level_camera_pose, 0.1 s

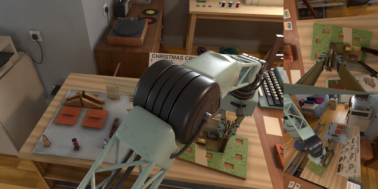R 349 795 626, 0 100 0, -93 0 36, 18. Base. Camera 888, -1 67 74, 100 2 0
R587699407500600500407500536018 B500500500

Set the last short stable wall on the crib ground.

R587695407
